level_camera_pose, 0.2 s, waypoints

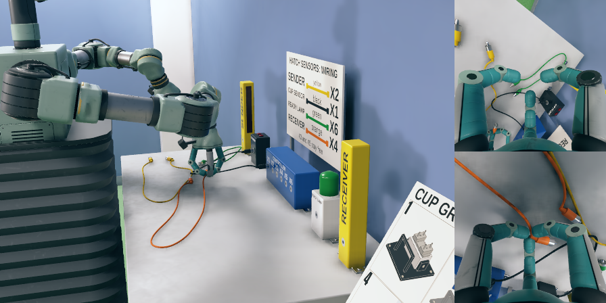R -73 497 1492, 0 100 -3, -19 3 98, 6, tips 0 -10 132, 10 5 133, -11 5 132. L -179 390 1794, 34 90 27, 27 -37 89, 34, tips 0 25 133, 21 -12 133, -21 -12 133. Base. Camera 530, -1 27 96, 100 3 0
R482624623500600497481503598006t500500500i500500500m500500500 L455598698534590527527463589034t500500500i500500500m500500500 B500500500

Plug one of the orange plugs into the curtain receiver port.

R482623623500600497480503598006i499501499m502501499 Lt500499500
